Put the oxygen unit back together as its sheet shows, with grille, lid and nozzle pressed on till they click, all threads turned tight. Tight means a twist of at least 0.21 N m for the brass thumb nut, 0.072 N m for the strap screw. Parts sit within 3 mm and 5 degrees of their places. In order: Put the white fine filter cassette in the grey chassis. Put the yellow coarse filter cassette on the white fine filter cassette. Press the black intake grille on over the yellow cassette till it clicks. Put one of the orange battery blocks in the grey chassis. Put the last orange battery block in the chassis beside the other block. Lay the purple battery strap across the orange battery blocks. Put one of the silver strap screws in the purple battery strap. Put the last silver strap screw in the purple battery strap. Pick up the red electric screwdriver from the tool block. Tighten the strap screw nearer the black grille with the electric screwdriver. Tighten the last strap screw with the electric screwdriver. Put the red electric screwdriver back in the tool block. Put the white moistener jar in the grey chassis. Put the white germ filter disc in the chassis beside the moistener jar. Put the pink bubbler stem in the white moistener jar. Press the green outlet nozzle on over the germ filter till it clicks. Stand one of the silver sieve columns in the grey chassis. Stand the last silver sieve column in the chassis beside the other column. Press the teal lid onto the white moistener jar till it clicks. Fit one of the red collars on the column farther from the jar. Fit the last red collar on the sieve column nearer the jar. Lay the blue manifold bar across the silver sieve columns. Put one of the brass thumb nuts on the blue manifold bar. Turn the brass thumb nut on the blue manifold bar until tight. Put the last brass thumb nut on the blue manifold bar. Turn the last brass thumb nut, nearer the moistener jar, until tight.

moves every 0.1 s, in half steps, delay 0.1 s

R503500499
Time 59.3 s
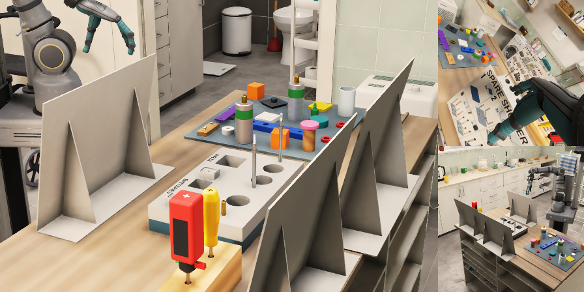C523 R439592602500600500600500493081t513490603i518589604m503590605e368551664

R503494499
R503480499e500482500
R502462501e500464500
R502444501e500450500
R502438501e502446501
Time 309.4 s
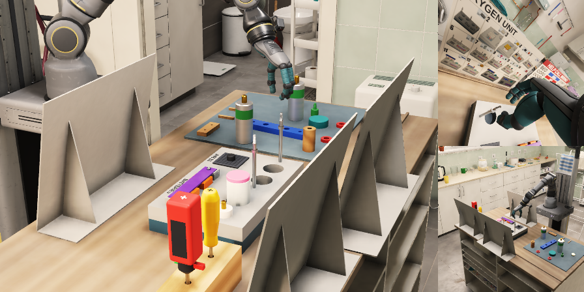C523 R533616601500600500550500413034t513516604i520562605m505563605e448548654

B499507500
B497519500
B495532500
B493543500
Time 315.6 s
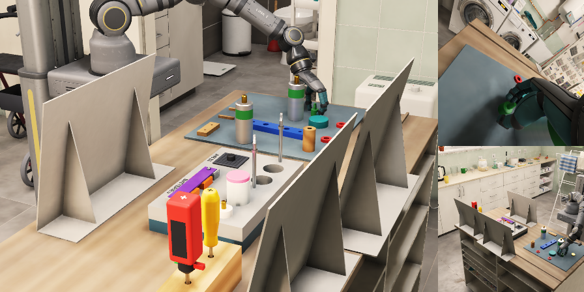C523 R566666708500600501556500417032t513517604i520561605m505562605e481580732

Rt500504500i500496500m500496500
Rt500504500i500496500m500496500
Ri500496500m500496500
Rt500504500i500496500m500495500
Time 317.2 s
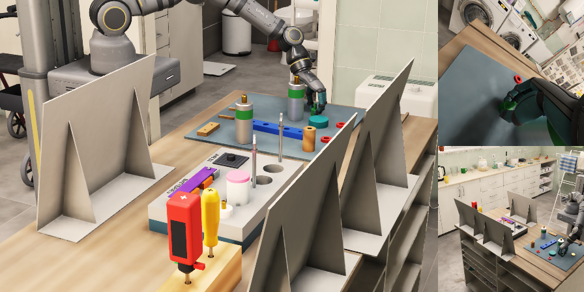C523 R566666708500600501556500417014t513526604i520553605m505553605e481580733

R500442496
R497404490
R495378485500502500500
R491364473500504500500
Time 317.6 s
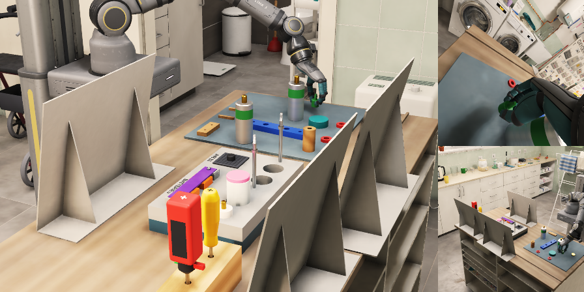C523 R566656707500600501556500417014t513526604i520552605m505553605e479575732

R488360459500504500500
R482366440500506500500
R478376423500508500500
R472390406500510500500
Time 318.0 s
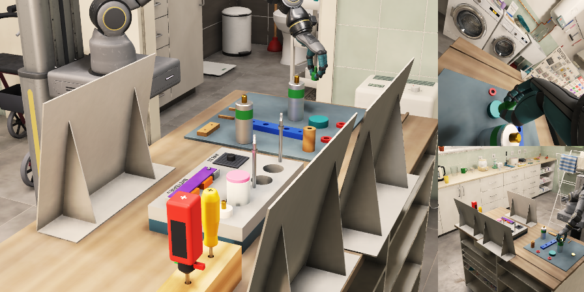C523 R564634700501600501554500416014t513526604i520552605m505553605e474562729

R468406389499512502500
R464424377499512502500
R463440368497514501500
R461456363498514499500
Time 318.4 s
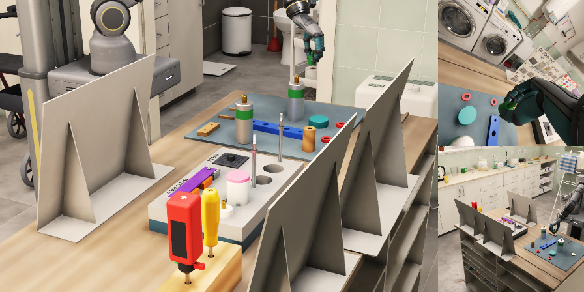C523 R559619683501600500549500413014t513526604i520552605m505553605e470554722

R460468360498514499500
R460480360500514500500
R461490363500514500500
R466496382498512499500
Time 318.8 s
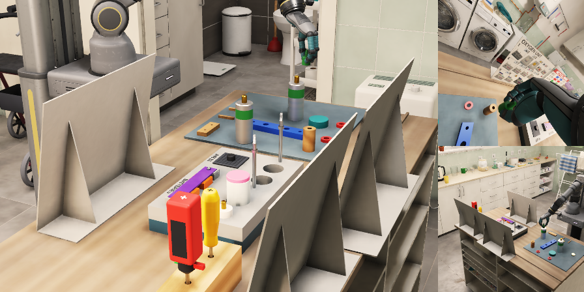C523 R553614660501600500542499409014t513526604i520552605m505553605e468551714

R472500406498510499500
R482500442
R491500469
hold
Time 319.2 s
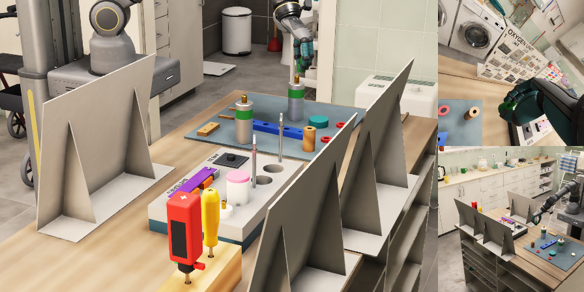C523 R549614646501600499537499407014t513526604i520552605m505553605e469552707

hold
hold
hold
B501493500
B504480500
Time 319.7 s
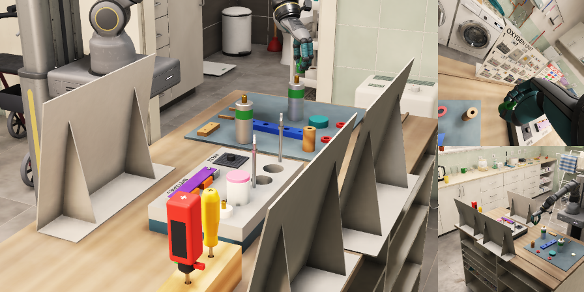C523 R549614645501600499537499407014t513526604i520552605m505553605e469552707

B507466500
B509454500
B511446500
B511442500
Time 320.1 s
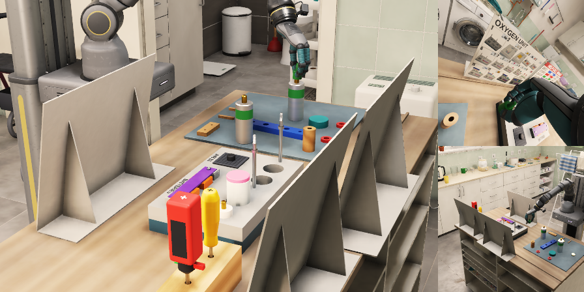C523 R545614629501600499537499407014t513526604i520552605m505553605e466552693

B511442500
B511446500
B510454501
B507464501
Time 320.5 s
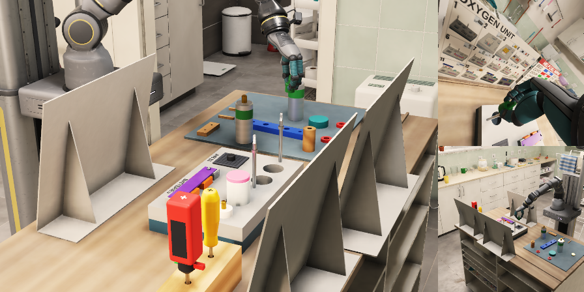C523 R539614605501600499537499407014t513526604i520552605m505553605e460552669

B504477500
hold
hold
R499496502 B500500500
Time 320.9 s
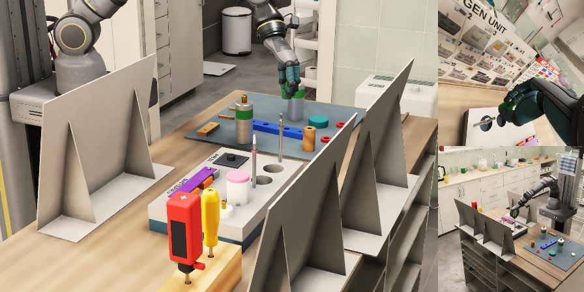C523 R537614597501600499537499407014t513526604i520552605m505553605e457552658

R491486484
R479476460500502500500t501517494i498489496
R465476435
R451484410
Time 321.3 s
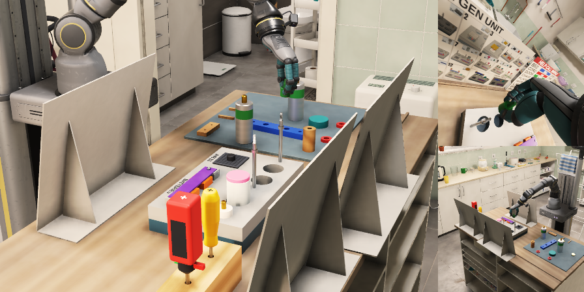C523 R535612594501600499536499407014t513526604i520552605m505553605e456551658

R439500391
R435512381500498500500
R435524381498494499500
R435534381498492499500
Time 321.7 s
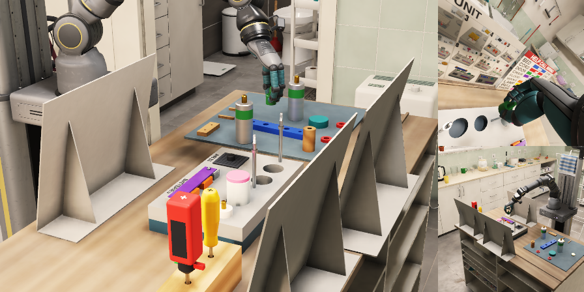C523 R526612577501600499537499407014t513526604i520552605m505553605e454550650

R436542383498490499500
R437550386498488499500
R437558390498484499500
R440564393498482499500
